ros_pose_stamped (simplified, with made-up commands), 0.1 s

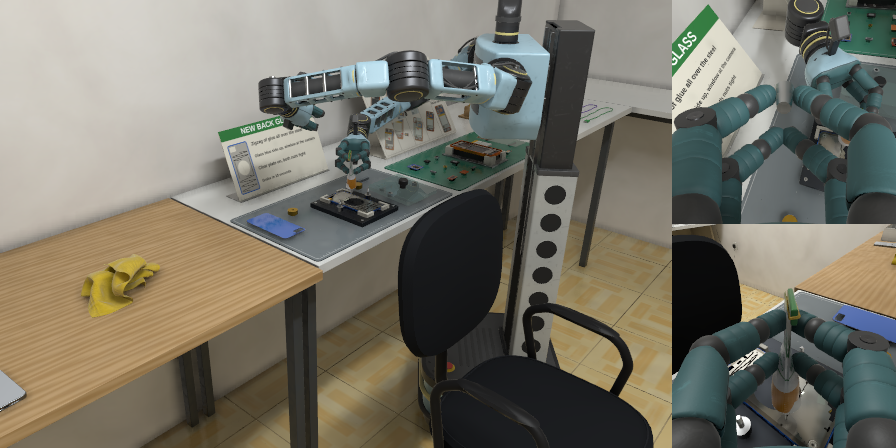R 443 160 119, 0 98 -17, 100 0 0, 0, tips 19 -4 129, 19 9 129, -19 12 129, -19 -10 129. L 553 172 240, -24 -84 -48, -94 33 -11, 10, tips 18 13 130, 19 -13 130, -19 -6 131, -19 5 131. Base. Camera 301 1733 685, 11 -90 -43, -99 -12 0
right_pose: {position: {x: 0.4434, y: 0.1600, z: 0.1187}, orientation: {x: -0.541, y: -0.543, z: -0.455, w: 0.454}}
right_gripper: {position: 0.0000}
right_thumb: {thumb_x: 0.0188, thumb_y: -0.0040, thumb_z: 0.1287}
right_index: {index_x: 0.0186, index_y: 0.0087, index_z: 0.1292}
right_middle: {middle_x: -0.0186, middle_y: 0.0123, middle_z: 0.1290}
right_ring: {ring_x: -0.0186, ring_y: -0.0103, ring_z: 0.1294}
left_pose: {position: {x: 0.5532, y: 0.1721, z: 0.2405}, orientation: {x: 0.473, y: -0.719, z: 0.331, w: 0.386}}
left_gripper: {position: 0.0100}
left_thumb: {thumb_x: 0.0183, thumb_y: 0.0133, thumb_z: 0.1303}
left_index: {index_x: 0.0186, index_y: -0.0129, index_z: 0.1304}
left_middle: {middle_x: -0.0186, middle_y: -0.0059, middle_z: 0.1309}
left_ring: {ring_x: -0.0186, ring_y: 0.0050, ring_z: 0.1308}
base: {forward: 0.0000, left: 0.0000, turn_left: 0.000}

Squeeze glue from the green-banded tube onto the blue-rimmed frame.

right_pose: {position: {x: 0.4416, y: 0.1572, z: 0.1189}, orientation: {x: -0.540, y: -0.543, z: -0.455, w: 0.454}}
right_thumb: {thumb_x: 0.0188, thumb_y: 0.0119, thumb_z: 0.1191}
right_index: {index_x: 0.0186, index_y: -0.0204, index_z: 0.1092}
right_middle: {middle_x: -0.0186, middle_y: -0.0178, middle_z: 0.1099}
right_ring: {ring_x: -0.0186, ring_y: 0.0206, ring_z: 0.1085}
left_pose: {position: {x: 0.5533, y: 0.1723, z: 0.2404}, orientation: {x: 0.474, y: -0.719, z: 0.331, w: 0.386}}
left_gripper: {position: 0.0000}
left_thumb: {thumb_x: 0.0183, thumb_y: 0.0055, thumb_z: 0.1272}
left_index: {index_x: 0.0186, index_y: -0.0001, index_z: 0.1248}
left_middle: {middle_x: -0.0186, middle_y: 0.0087, middle_z: 0.1240}
left_ring: {ring_x: -0.0186, ring_y: -0.0101, ring_z: 0.1232}
base: {forward: 0.0001, left: 0.0001, turn_left: 0.000}
